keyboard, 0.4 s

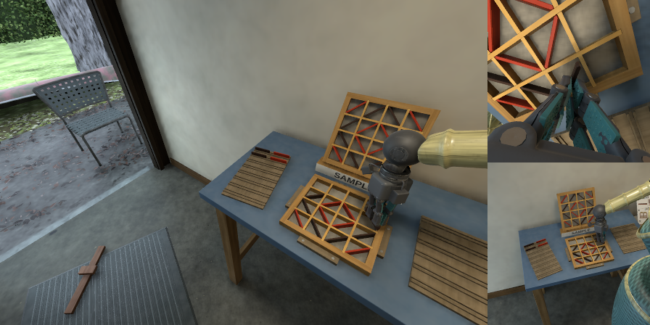R 371 545 387, 1 99 -12, 99 1 12, 5. Base. Camera 608, -3 64 77, 100 4 0

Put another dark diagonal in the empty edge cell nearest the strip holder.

> a1 r1 w1 x5
